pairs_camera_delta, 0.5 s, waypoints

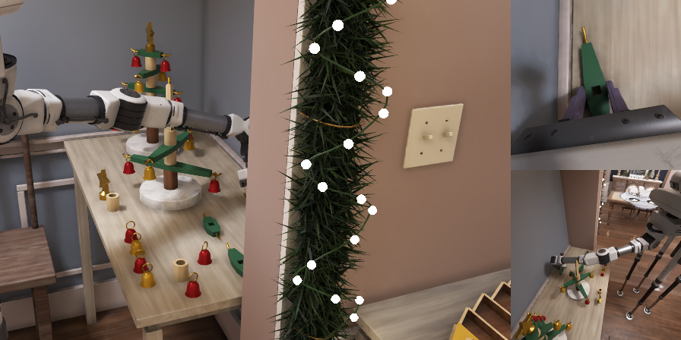R 35 105 1684, 24 97 1, -81 20 -55, 39. Base. Camera 800, 4 -91 -41

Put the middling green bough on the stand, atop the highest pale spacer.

position x=-6 y=-13 z=-13 rotation rx=+0.5 ry=-0.4 rz=-0.3 grip=-39 | base forward=+0 left=+0 turn_left=+0.0
